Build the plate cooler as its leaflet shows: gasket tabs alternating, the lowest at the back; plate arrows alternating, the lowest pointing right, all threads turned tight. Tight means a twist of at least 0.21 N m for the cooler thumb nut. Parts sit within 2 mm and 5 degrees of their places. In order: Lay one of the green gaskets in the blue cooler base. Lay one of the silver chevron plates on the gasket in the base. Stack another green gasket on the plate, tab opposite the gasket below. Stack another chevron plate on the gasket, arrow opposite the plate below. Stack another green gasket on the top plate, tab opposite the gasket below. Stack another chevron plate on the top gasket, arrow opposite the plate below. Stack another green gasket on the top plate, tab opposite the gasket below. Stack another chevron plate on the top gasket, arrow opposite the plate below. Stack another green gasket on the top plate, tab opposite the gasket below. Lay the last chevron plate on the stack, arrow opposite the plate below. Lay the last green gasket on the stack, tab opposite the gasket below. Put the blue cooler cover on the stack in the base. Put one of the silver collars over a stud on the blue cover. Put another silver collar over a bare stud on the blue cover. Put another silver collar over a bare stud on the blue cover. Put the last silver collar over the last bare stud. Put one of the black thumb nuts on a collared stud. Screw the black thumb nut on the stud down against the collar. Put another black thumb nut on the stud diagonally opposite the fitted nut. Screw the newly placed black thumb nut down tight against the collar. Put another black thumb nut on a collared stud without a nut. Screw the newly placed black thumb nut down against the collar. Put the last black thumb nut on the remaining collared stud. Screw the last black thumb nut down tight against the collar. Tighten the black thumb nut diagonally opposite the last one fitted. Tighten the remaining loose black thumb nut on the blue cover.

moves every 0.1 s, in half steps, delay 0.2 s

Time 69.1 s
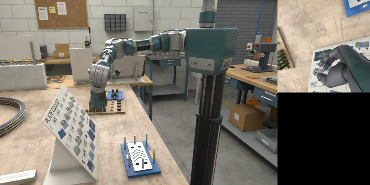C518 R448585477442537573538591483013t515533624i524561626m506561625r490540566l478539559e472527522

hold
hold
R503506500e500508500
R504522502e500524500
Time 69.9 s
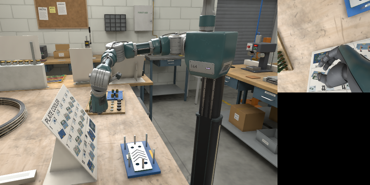C518 R448591477442537573537591483013t515533624i524561626m506561625r490540566l478539559e472531521

R503520500e500526500
hold
hold
hold
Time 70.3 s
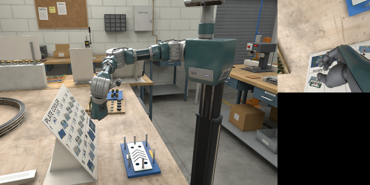C518 R448598477442537573537591483013t515533624i524561626m506561625r490540566l478539559e472539521

hold
R497496517491512505500
R490494534484526512500
R486490546480532516500
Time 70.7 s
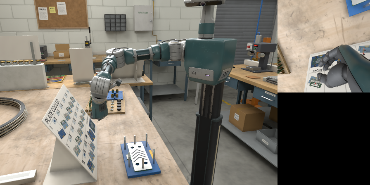C518 R448598477442537573537591483013t515533624i524561626m506561625r490540566l478539559e472539521

R487490548478532515500
R487488548478530515500
R486486549480530513500
R484486548481532515500
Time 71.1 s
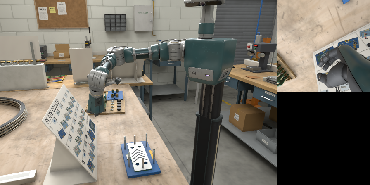C518 R445596487455543578521590462013t515533624i524561626m506561625r490540566l478539559e472538533

R484486550480532516500
R484486553478530515500
R484484556478530515500
R483484555481532515500
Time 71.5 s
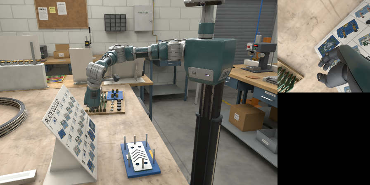C518 R442594497467551580501585447013t515533624i524561626m506561625r490540566l478539559e473537546

R484484553481532515500
R484484553478530515500
R484484556478530515500
R484486559478532515500
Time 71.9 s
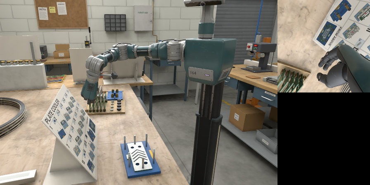C518 R439592508479560578480575437013t515533624i524561626m506561625r490540566l478539559e476536560

R484488559481532515500
R484490559481530515500
R484490559480530516500
R484490559478530515500
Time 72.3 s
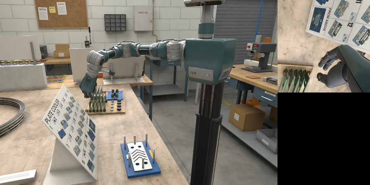C518 R435590520489569571458562434013t515533624i524561626m506561625r490540566l478539559e482534574

R484492559478532515500
R484496559478532515500
R484498559481530515500
R485500558481530515500
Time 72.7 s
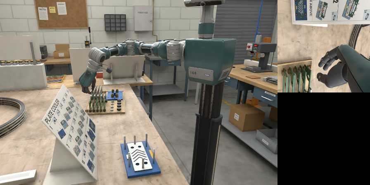C518 R432589532496579562437546437013t515533624i524561626m506561625r490540566l478539559e490532585

R485502558478530515500
R487506556478530515500
R488508558478532515500e540496537
R487512556480532516500
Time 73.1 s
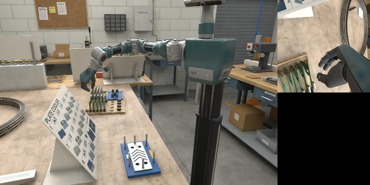C518 R428590544499587550420530447013t515533624i524561626m506561625r490540566l478539559e498530594

R487516556480530516500
R488522555480530513500
R488524552478530515500
R488528549480532516500
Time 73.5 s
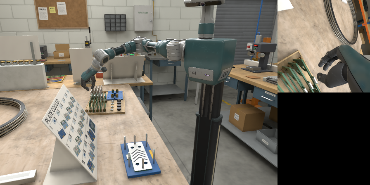C518 R425593555499593537408513464013t515533624i524561626m506561625r490540566l478539559e506528601

R491532549480532516500
R490536548478530515500e517508512
R490536545480528513500
R495524527487518509500
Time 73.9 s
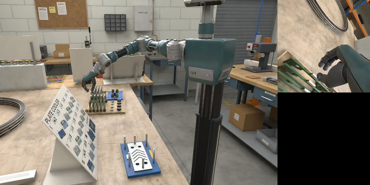C518 R422600565495597523401499484013t515533624i524561626m506561625r490540566l478539559e512527605

hold
hold
hold
hold
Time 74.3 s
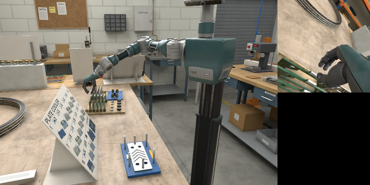C518 R421604570492598516400493495013t515533624i524561626m506561625r490540566l478539559e514529606

hold
R501498499
hold
R500500497
R501500499
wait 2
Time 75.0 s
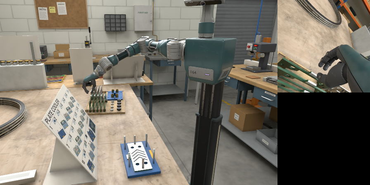C518 R420604569492598516400493495013t515533624i524561626m506561625r490540566l478539559e514529606

R509510497504500499500
R511522495507500499500
R510528493506500500500
R504526496
R503522500
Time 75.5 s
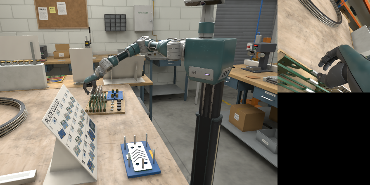C518 R422606569493598518400494495013t515533624i524561626m506561625r490540566l478539559e513529605

R503516500
hold
R504502499
hold
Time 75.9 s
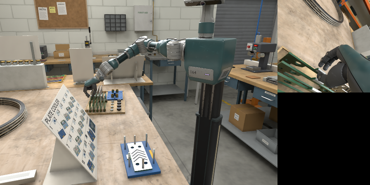C518 R422611569492598519400493495013t515533624i524561626m506561625r490540566l478539559e512529604

Rt500505500i500494500m500495500
hold
Rt500505500i500493499m500495500
Rt500505500i500493499m500495500
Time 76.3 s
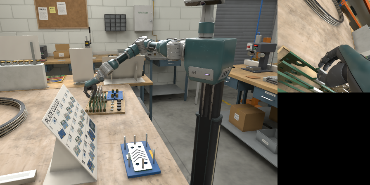C518 R422612569493598519400493495008t515535624i524559626m506558625r490540566l478539559e511529604

R501498499t500501500m500495500
Rt500503499i499499499m500499499
Rt501511496i499497498m500497497r500500498l501500499
Rt502518493i498495497m500495496r500500497l501500497
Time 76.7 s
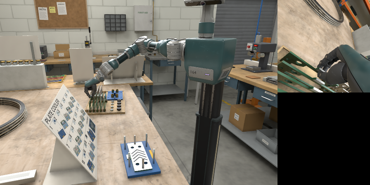C518 R422611569492598519400493495001t515537625i524553626m506554626r490540566l478539559e511529604

R504498499t502518493i498493497m500493496
R507498499i498492497m499492496r500500497l501500497
R507490499r500500497l501501498
R506476500l500501498
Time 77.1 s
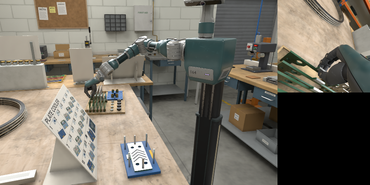C518 R422612569492598519400493495000t515540624i523554625m507554625r490540563l479539556e511529604

R504454502t502516494r500500497l500500498
R504432502l500500498
R504416499r500501497l500501498e522500512
R504404499
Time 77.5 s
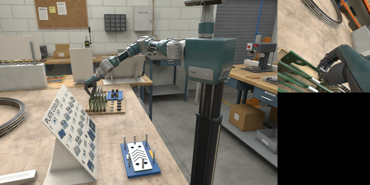C518 R423605569492598519400493495000t515540624i524554625m506554625r491540560l479540554e514528606

R503420497
R503458500m500493497r499501499l500501499
R501490499
hold
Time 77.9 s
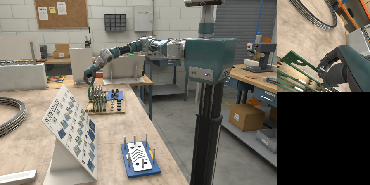C518 R423589569492598519400493495000t515540624i524554625m506554625r491541557l479541552e518528608

Rr500501499
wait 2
R503500497
hold
R503498497
hold
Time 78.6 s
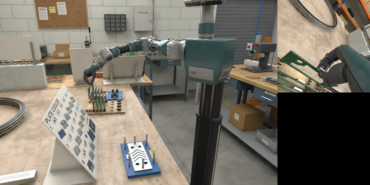C518 R423589569493598519400493495000t515540624i524554625m506554625r490542556l478542551e518527608

hold
R504484496501498499500
R505470490504496499500
R509474472511488500500
R516488452518480502500
R519496438523474504500
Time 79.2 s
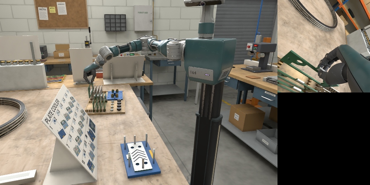C518 R423586568493598520400494494000t515540624i524554625m506554625r490542556l478542551e518527608

R519500436525472504500
R521500434525470504500
R525500433527470502500
R528500433525472501500
